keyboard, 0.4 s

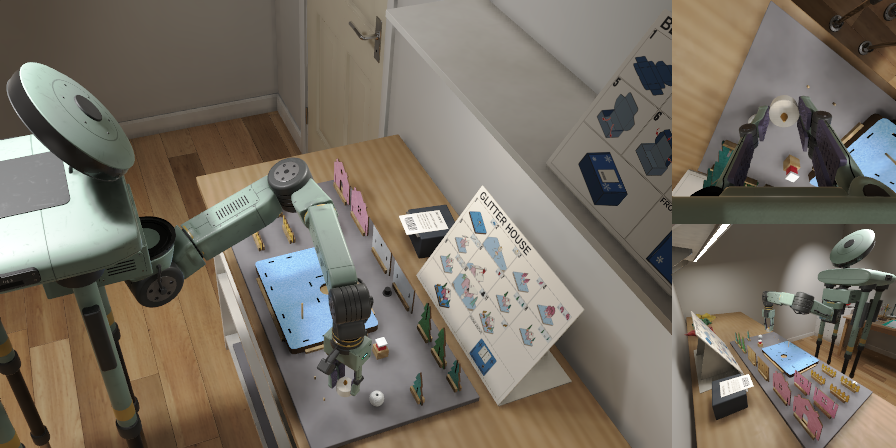R 44 1306 943, 0 100 0, -79 0 61, 36. Base. Camera 1405, 1 67 74, 100 -2 0

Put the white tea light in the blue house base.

> a11 f3 w89 q8 x9
